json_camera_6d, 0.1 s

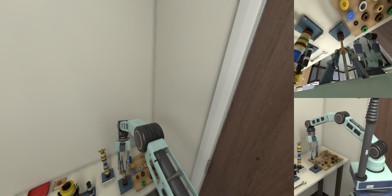R -150 463 632, 5 99 -15, 99 -4 9, 30. Base. Camera 800, 0 -93 -38
{"arm": {"position": [-0.150, 0.463, 0.632], "rotation": [-0.087, 0.155, 0.984, 0.995, -0.036, 0.094], "gripper": 0.030}, "base": [0.000, 0.000, 0.000]}

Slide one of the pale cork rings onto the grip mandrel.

{"arm": {"position": [-0.150, 0.494, 0.647], "rotation": [-0.083, 0.240, 0.967, 0.995, -0.036, 0.094], "gripper": 0.026}, "base": [0.000, 0.000, 0.000]}
